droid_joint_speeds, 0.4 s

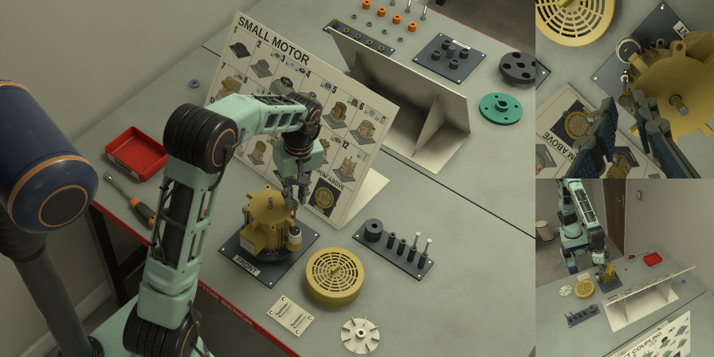R joints -22 27 -12 103 6 51 124, 503 105 187, 0 -1 -100, -89 45 -1, 20. Torso joints 428. Base. Camera -240 -492 1458, 46 42 -78, 69 -73 1

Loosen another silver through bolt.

[0.01, 0.04, 0.01, 0.00, 0.01, -0.03, -0.01, 0.99, 0.000, 0.000, 0.000, 0.000]
